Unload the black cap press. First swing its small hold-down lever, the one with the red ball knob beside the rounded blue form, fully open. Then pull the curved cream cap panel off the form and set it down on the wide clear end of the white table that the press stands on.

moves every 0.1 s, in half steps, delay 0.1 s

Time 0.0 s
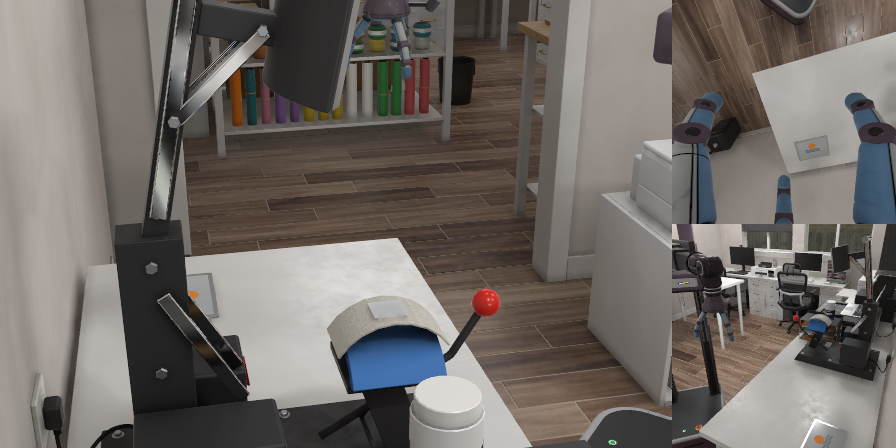C523 R527609710500600500444500417142t500418647i571541647m429541647e552548706

hold
R503500488500498502500t500506500i495497500m505497500
R507500471497496505500t500512500i490494500m510494500
R514500444496494509500t500511500i490494500m510494500
R519498420494490515500t500509499i491495499m509495499
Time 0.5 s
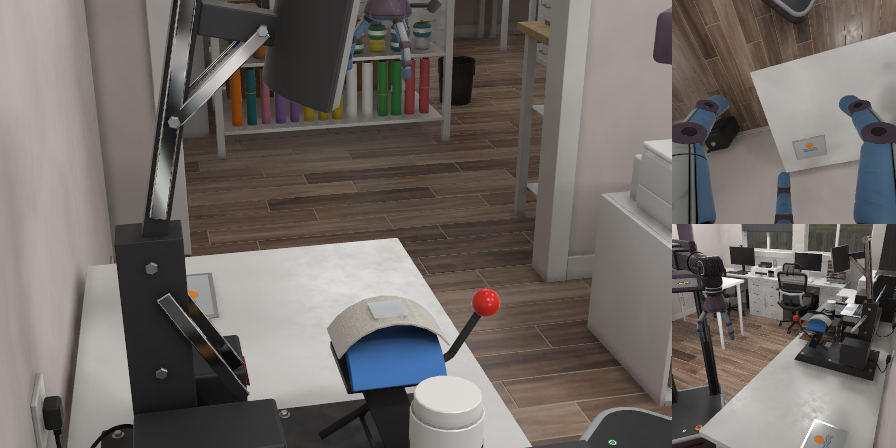C523 R528609706498600499445498416126t500429647i562535647m438535647e555548703

R523496398491488518500t500506500i491495500m509495500
R527494381491484520500t500505500i490495500m510495500
R529492373490484522500t500506500i490494500m510494500
R530492367490484524500t500507500i490494500m510494500
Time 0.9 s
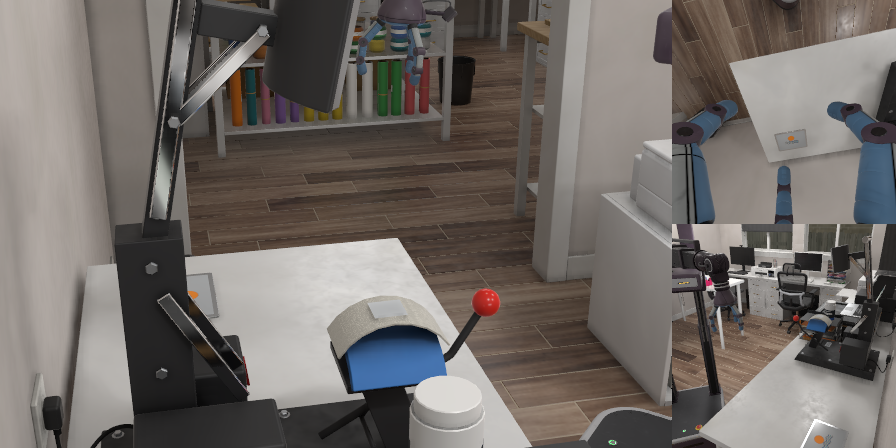C523 R532608687486599494453488412105t500436647i551529647m449529647e565547689

R530490367488484524500t500508500i490494500m510494500
R530488367488482524500t500508500i490494500m510494500
R530484369488482524500t500508500i490494500m510494500
R530482369488482524500t500508500i490494500m510494500
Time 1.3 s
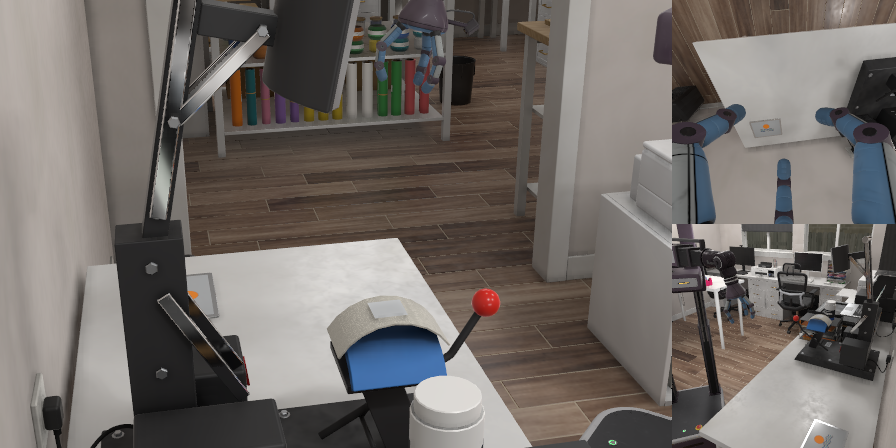C523 R537606663473595486465477409080t500446647i539522647m461522647e578548674

R530480369489484522500t500509500i489494500m511494500
R530478369489484522500t500510500i489494500m511494500
R530478369489484522500t500512500i489494500m511494500
R530476369488482524500t500512500i490494500m510494500
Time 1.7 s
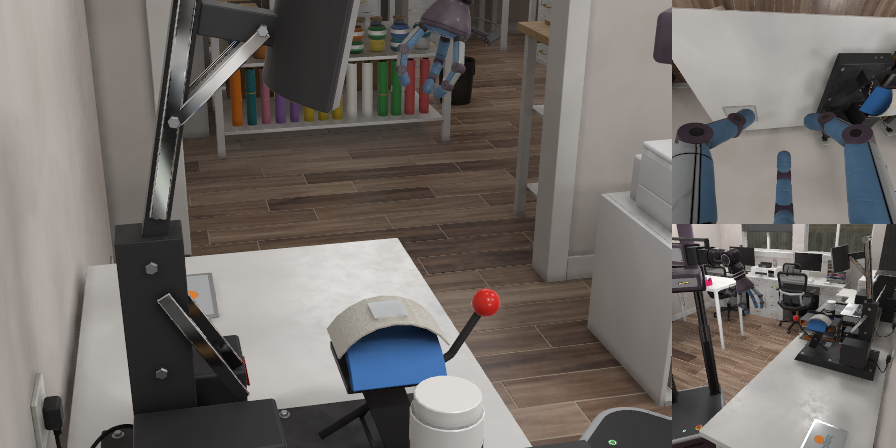C523 R541603640463590477477467408053t500458647i527515647m473515647e589547660

R529474371488482524500t500512500i495497500m505497500
R529472371488482524500t500513500i496498500m504498500
R529472371488484524500t500507500i498499499m502499499
R529470371488484524500t500508497i487492494m513492494
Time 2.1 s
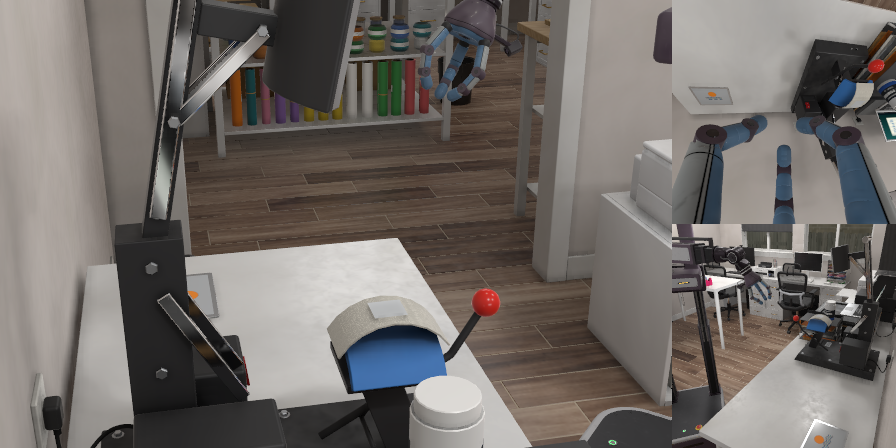C523 R546598617453582467492459409034t500473647i520512647m480512647e598547647

R529468371489484522500t500503500i499499500m501499500
R529466371489482522500t500506498i495497498m505497498
R527466373489482522500t500513495i488493493m512493493
R527466373488482524500t500500501i502501501m498501501
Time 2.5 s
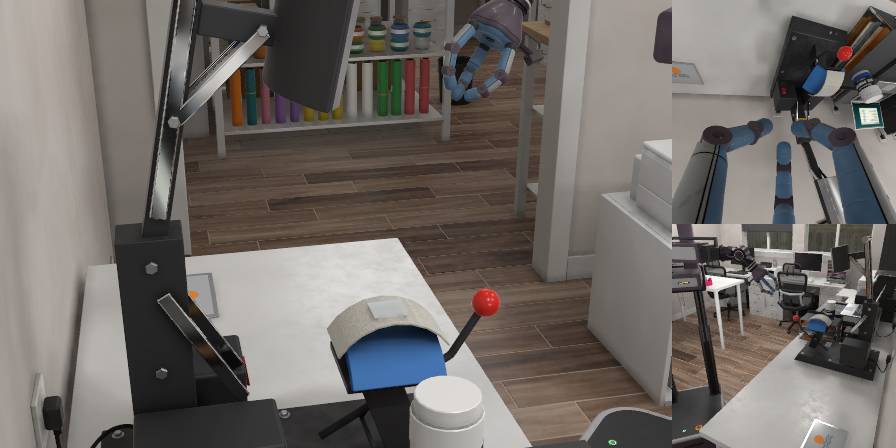C523 R551592592446572457509453412009t500484643i509505642m491505642e605547633

R527464373488484524500i507504503m493504503
R529462373488484524500
R529460373490482522500
R529460373490482522500
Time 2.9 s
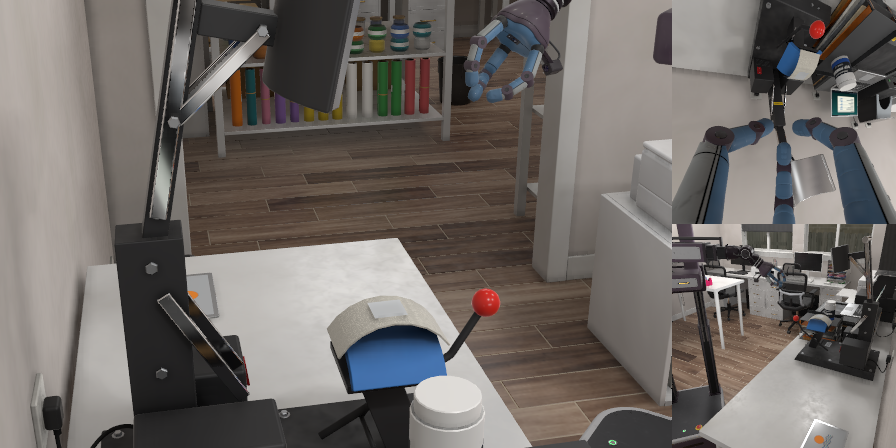C523 R555586572442562448522451416028t500477647i518511646m482511646e610548620

R525462380491484520500
R523466395489486518500
R518474416492488515500
R515480438493492511500
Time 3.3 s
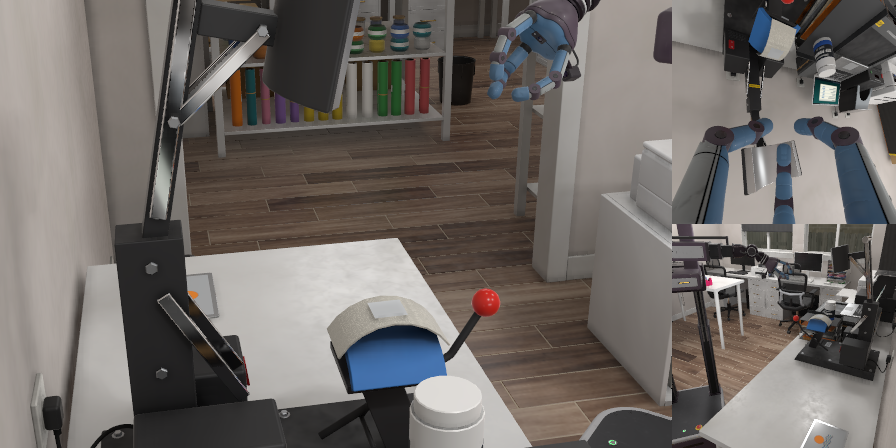C523 R559580553440553440535450421029t500477647i519511646m481511646e614547608

R507486461496494507500
hold
hold
hold
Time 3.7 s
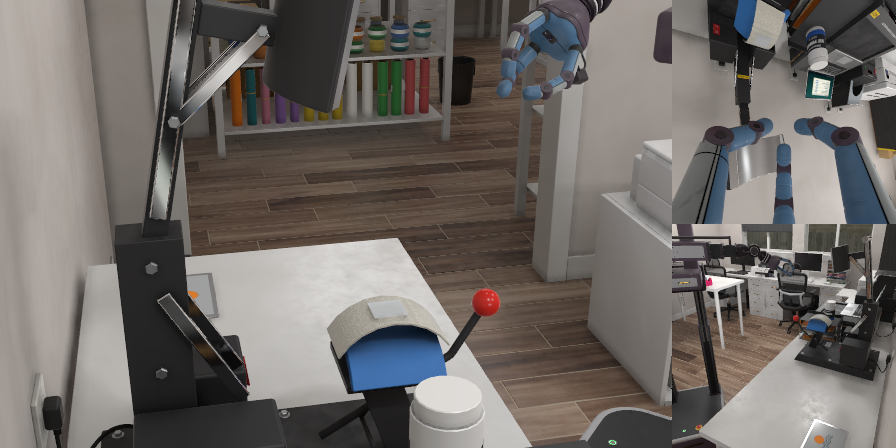C523 R560578548440550438538450422029t500477647i519511646m481511646e614547604

hold
R502502500
R502510500e502510500
R500520500e502522500
R500530500e500534500
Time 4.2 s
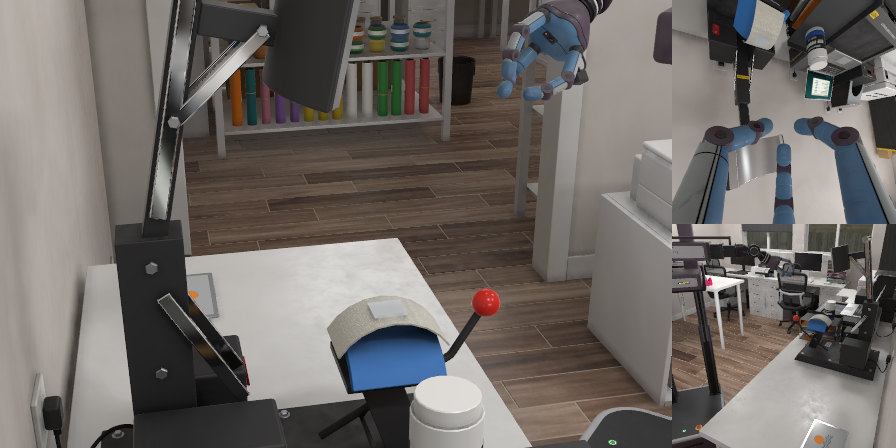C523 R560580548440550438538450422029t500477647i519511646m481511646e614549604

R500540500e500540500
R500550502e500546500
R500560502e498554500
R500566500e497556497
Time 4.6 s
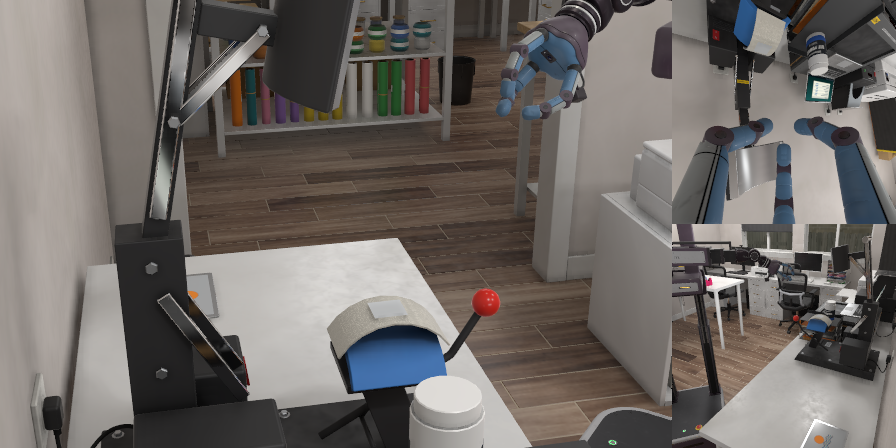C523 R560587548440550438538450422029t500477647i519511646m481511646e614556604

R500568500e497556497
R500564500e499556498
R500562500e500556500
R500560500e500556500
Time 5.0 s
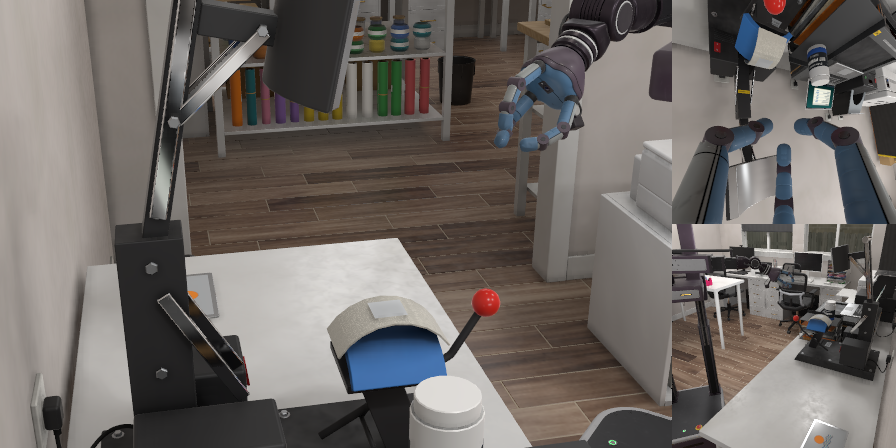C523 R560598548440552438538450422029t500477647i519511646m481511646e614566604

R500560500e500556500
R500560500e500556500
R500560500e500556500
R500560500e500556500
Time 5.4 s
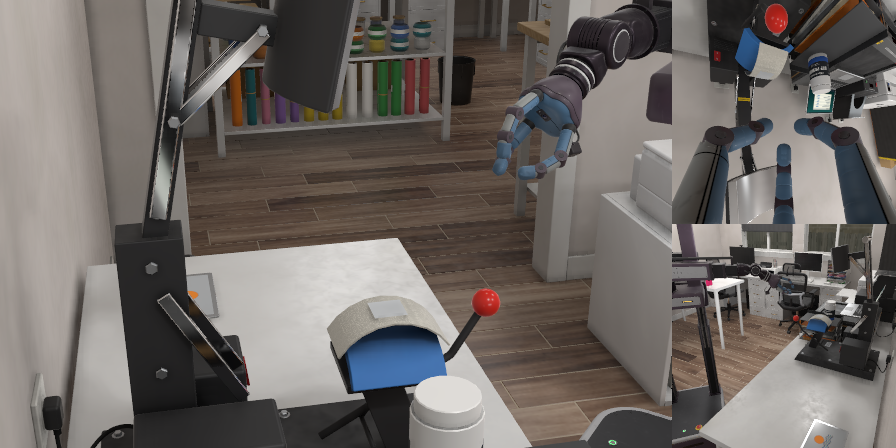C523 R560608548440551438538450422029t500477647i519511646m481511646e614576604

R500560500e500556500
R500564500e500556500
R500564502e500556500
R500562502e500556500
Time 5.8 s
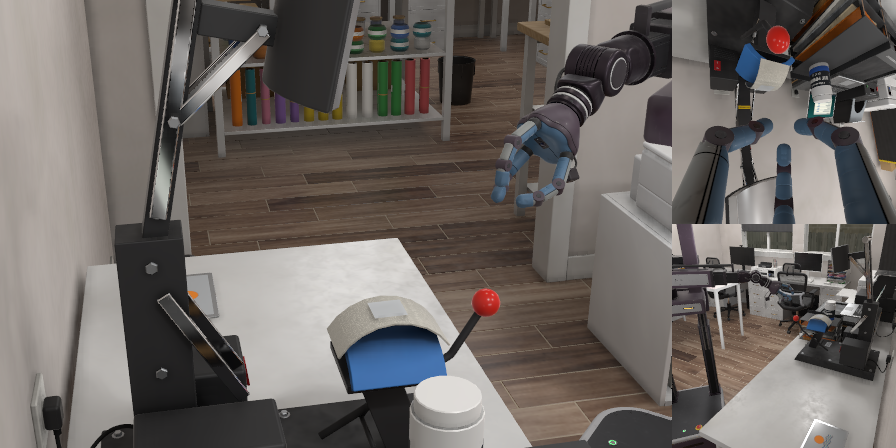C523 R560618548440552438538450422029t500477647i519511646m481511646e614586604

R500560500e500556500
R500560500e500556500
R500562500e500556500
R500562500e500556500
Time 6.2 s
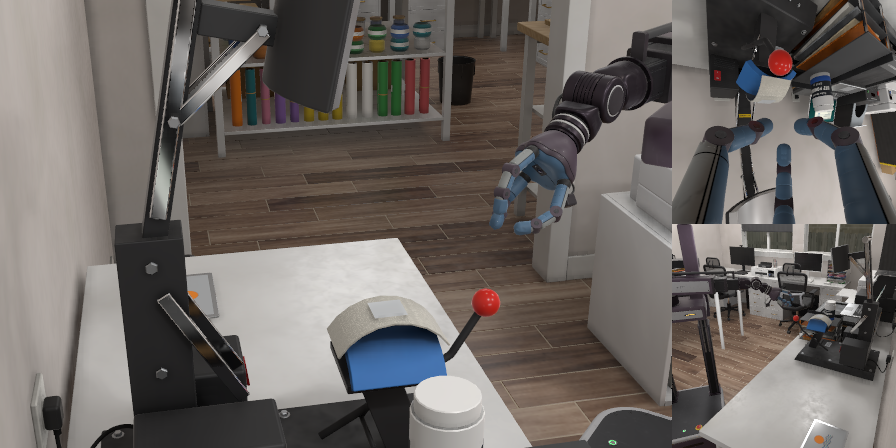C523 R560628548440552438538450422029t500477647i519511646m481511646e614596604

R500562500e500556500
R500560500e500556500
R500560500e500556500
R500558500e502556500
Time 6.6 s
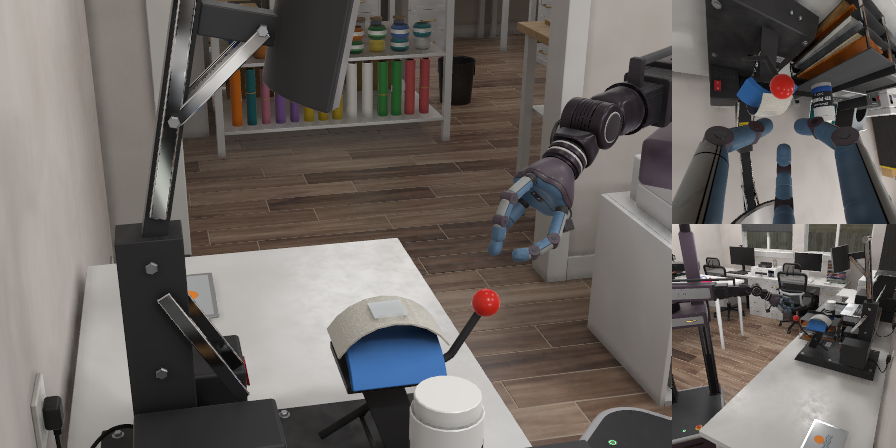C523 R560638548440551438538450422029t500477647i519511646m481511646e614606604

R500554500e503556503
R502544500e503552503
R501532502e503538503
R500518502e501522502
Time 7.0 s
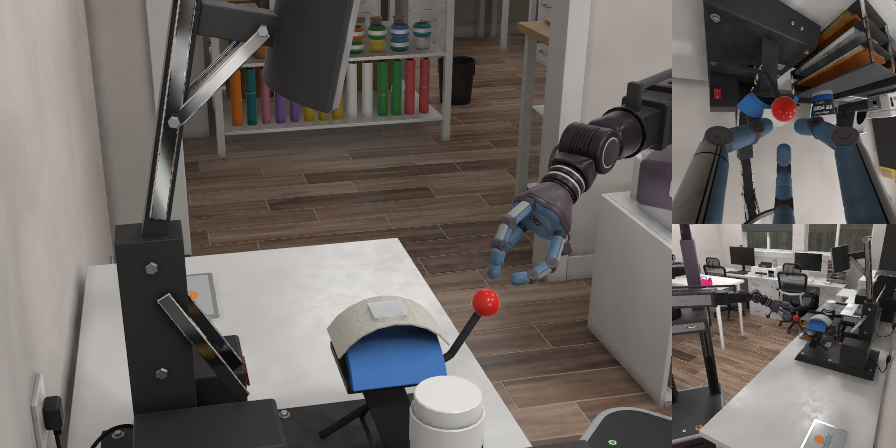C523 R560646548440550438538450422029t500477647i519511646m481511646e614615604

Re500510500
R500502500
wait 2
R494506492502500499500
R485512484505500495500
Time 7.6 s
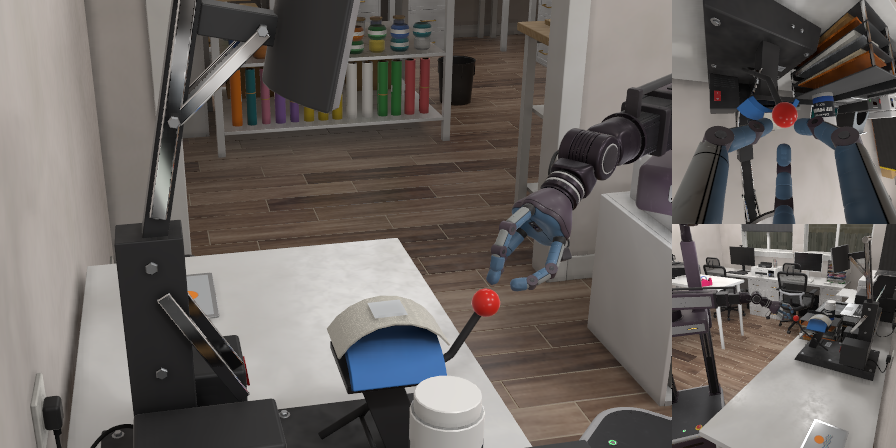C523 R560647548440550438538450422029t500477647i519511646m481511646e614616604

R477518474506500493500
R476522473508500492500
R486524480511500490500
R500526490511500490500
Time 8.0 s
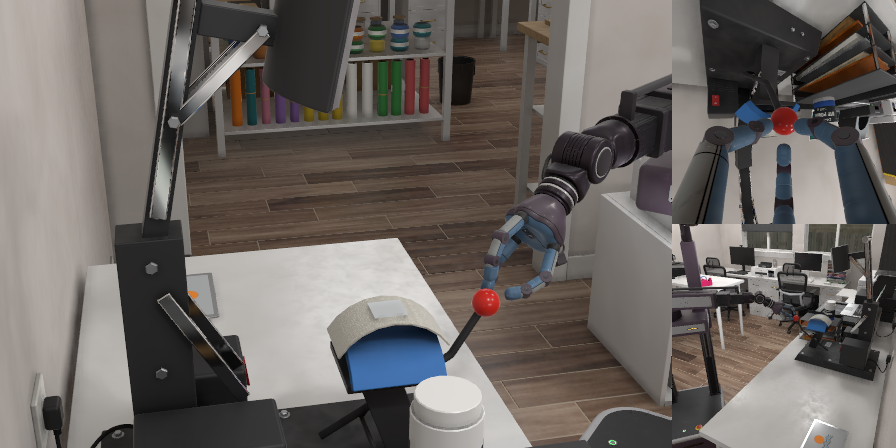C523 R556650544442555440536451420029t500477647i519511646m481511646e609616598

R514530495513500487500
R523536499516500485500
R523542499519500482500
R524544502521500480500
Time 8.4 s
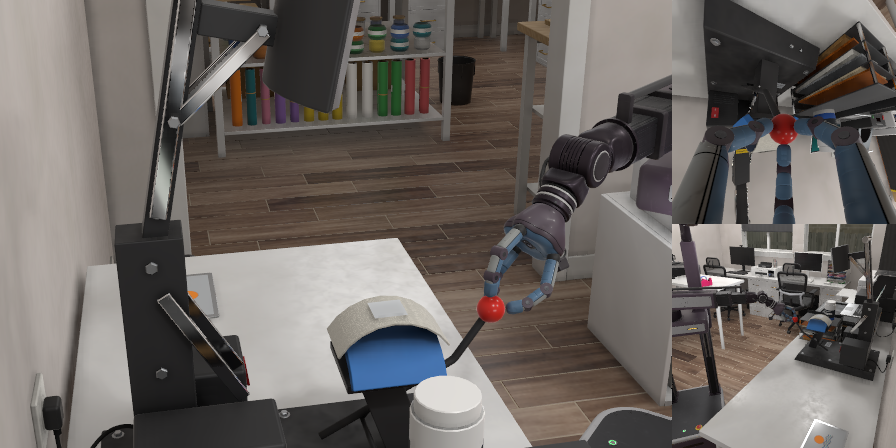C523 R559656544447564445532455417029t500477647i519511646m481511646e609616595

R522546501522500479500
R520546501524500477500m499500501
R519546498525500475500
R515542497527500476500
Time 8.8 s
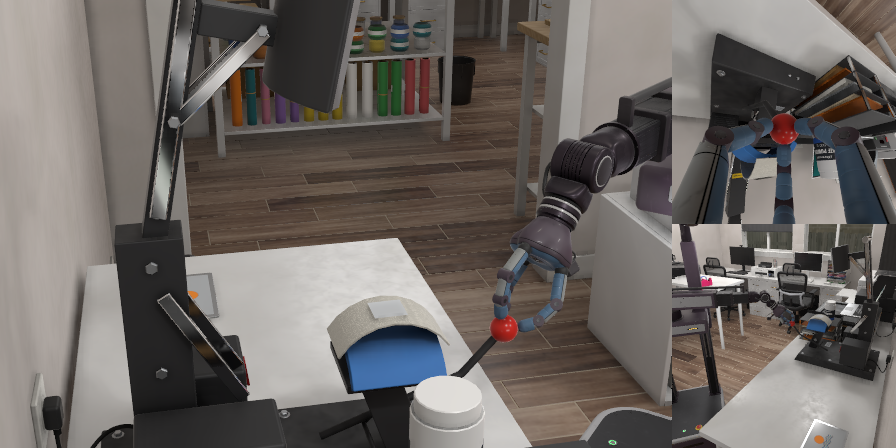C523 R563664544456577454527463411030t500477647i520511646m480512647e607617590

R513540497527500476500
R509536496527500476500
R507532496524500477500i500501500m501500500
R505526497519500480500t500498500i502502501m499501500
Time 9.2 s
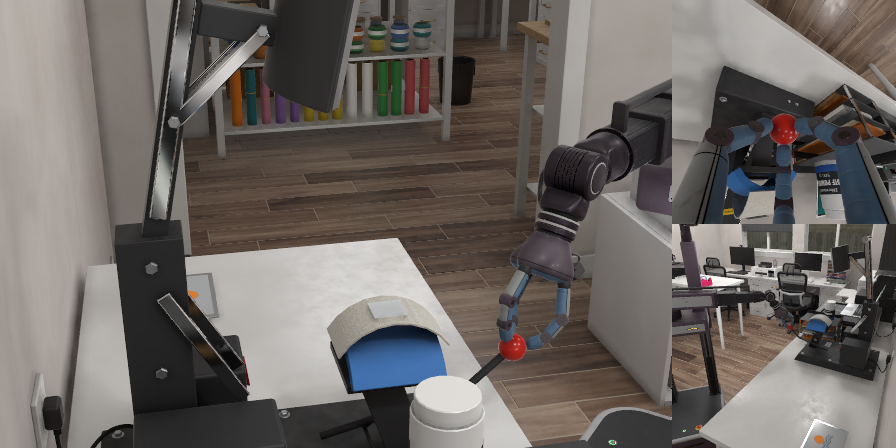C523 R566671544468589467523473406031t500477647i520511646m479512647e601616582

R504512501509500490500t500492500i508505501m493505500
R505500505498500500500t500487500i512507500m486509499
R505494505495500505500t500484500i515508500m481511499
R503494503t500483499i516509499m484509499
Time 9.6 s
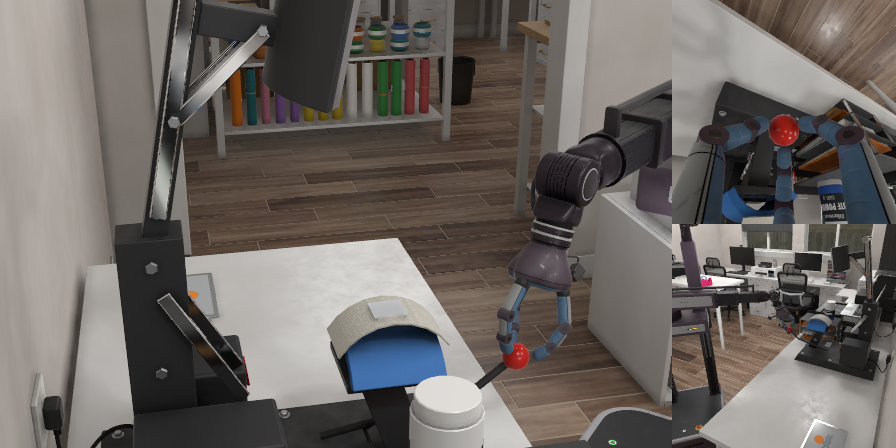C523 R567673544473592471521477405050t500467647i528516647m471517647e600617581

Rt500482500i516509500m485508500
Rt500482500i516509500m486508500
Rt500482500i516509500m485508500
Rt500482500i516510500m485509500
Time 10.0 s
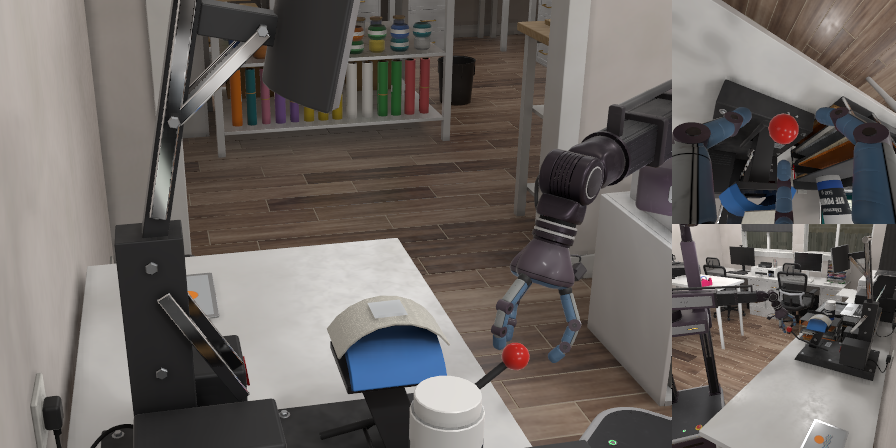C523 R567673544471591470522476405094t500445647i547527647m452528647e601617581

Rt500482500i516510500m484509500
Rt500481500i516509500m484509500
Rt500489500i512506499
Rt500494499i506503499
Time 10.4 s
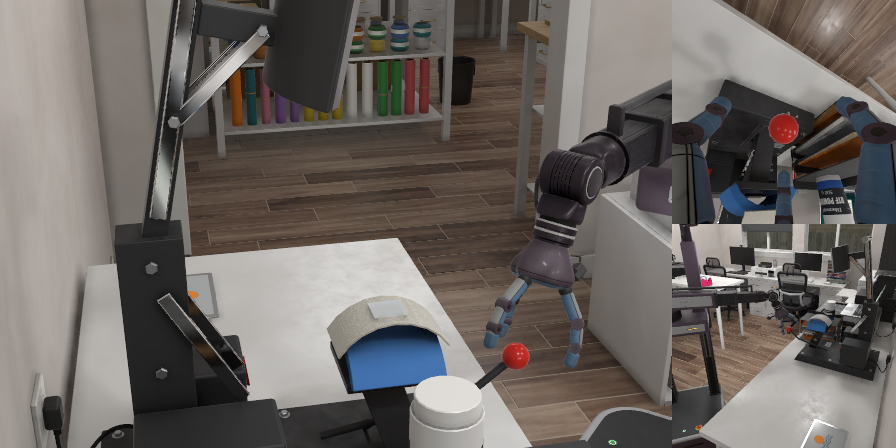C523 R567673544471591470522476405141t500421647i568539647m432539647e601617581

hold
R500498500
R500490500e500490500
R500476500e500476500
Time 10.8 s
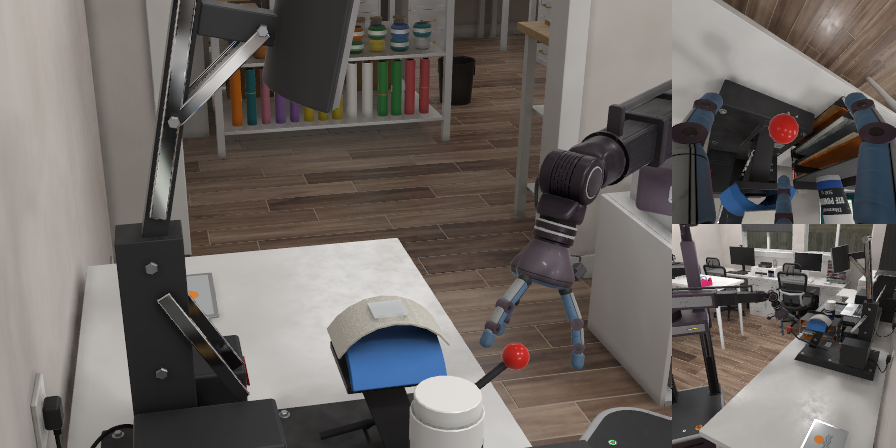C523 R567672544471591470521476405142t500418646i571541647m429541647e601616581

R500458500e501460502
R500442502e503450505
R500430502e506444508
R500430502e506444508
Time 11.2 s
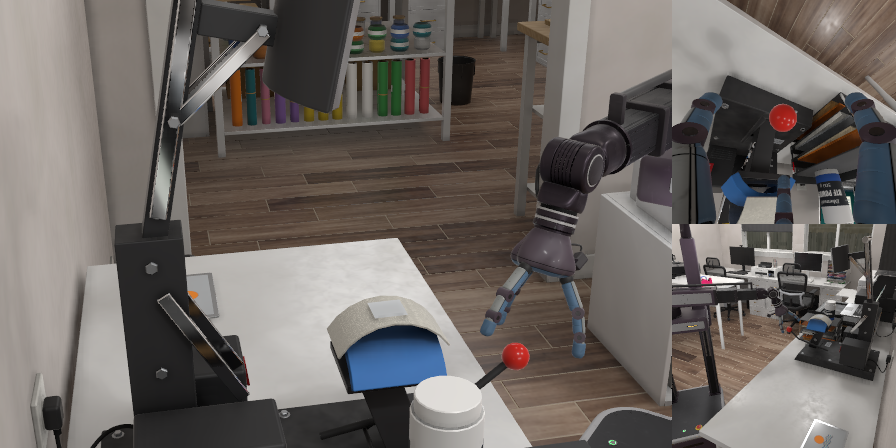C523 R567665544471591470522476405142t500418646i571541647m429541647e601608582

R500432500e503444503
R500434500e502444500
R500436500e502444500
R500438500e500444498
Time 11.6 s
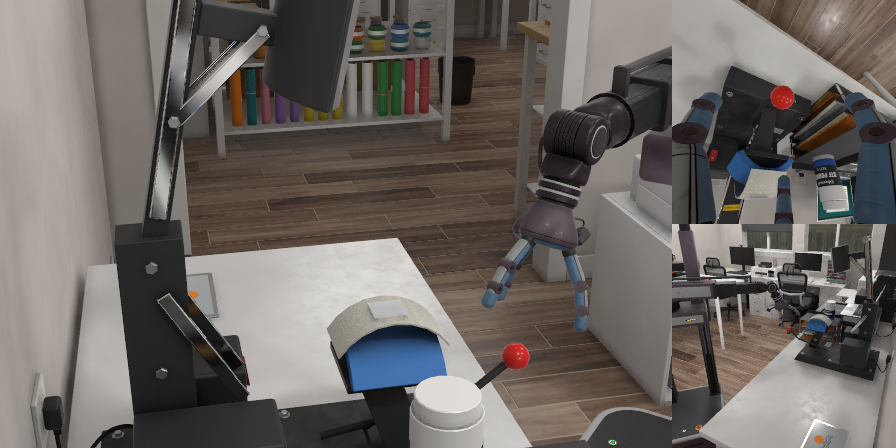C523 R567655544470590469522475406142t500418646i571541647m429541647e601598582

R500448500e495446495
R500466500e497464495
hold
hold
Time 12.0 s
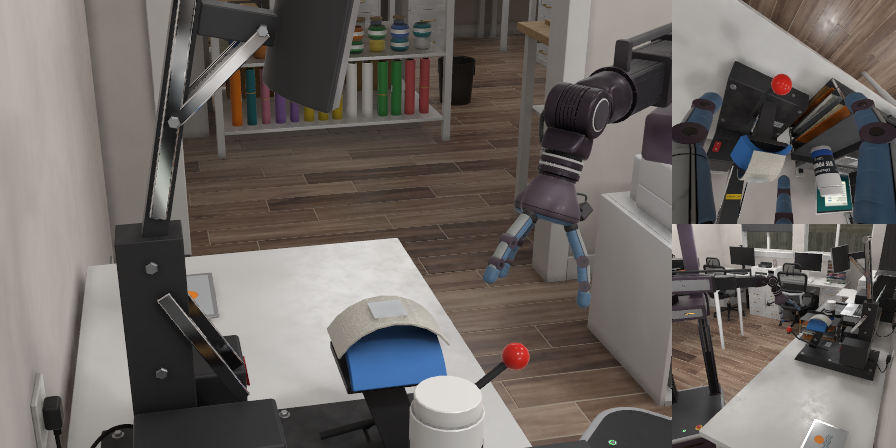C523 R567647544471591470521476405142t500418646i571541647m429541647e601591581

hold
R497504479503500497500
R490508454508500492500
R473516424516500485500
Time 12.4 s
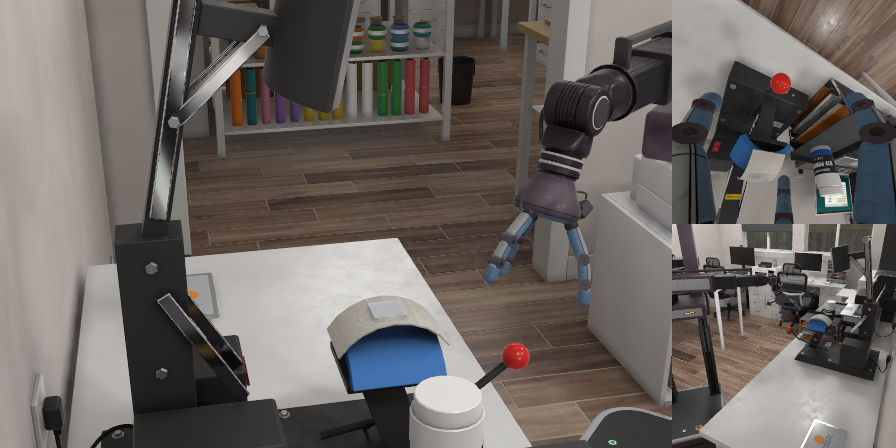C523 R566648541473592472521477405142t500418646i571541647m429541647e599591578

R450520408521500480500
R425520410524500477500
R403516425524500477500
R386512446522500479500
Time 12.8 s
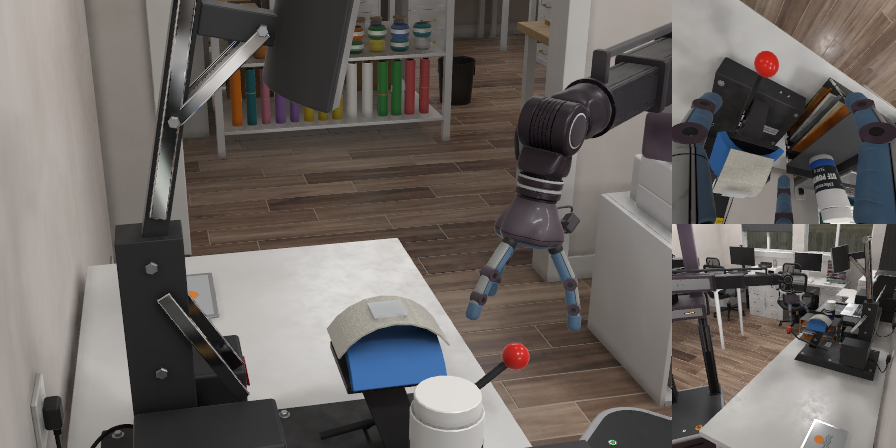C523 R556651527485598484519487403142t500418646i571541647m429541647e581591556

R376508462519500482500
R373504473516500483500
R374502478513500487500
R384502484511500488500
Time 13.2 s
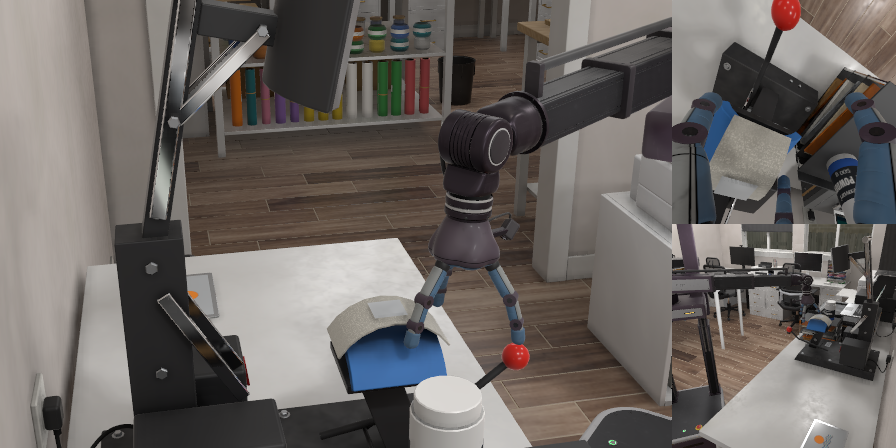C523 R534652522495600495518496402142t500418646i571541647m429541647e555591543

R400502488508500492500t500504500i497499500m502499500
R424500492508500494500t500506500i495498500m504498500
R446500493t500506500i496498500
R470500497t500504501i497498500m503498500
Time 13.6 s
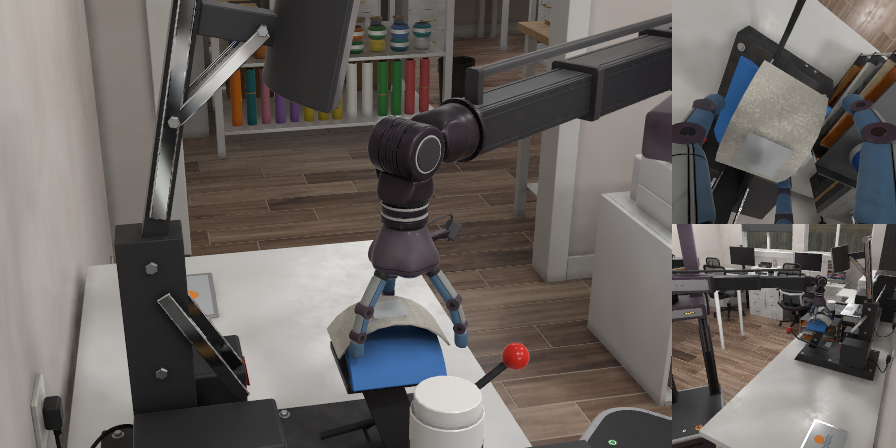C523 R520653520500600500518500402138t500423646i566539647m433539647e538591537

R485500501t500501501i498498501m502499501
R496498501500500500500t500505502i493495502m507496502
Rt500499500i499500500m500500499
Rt500503501i495497501m505497501
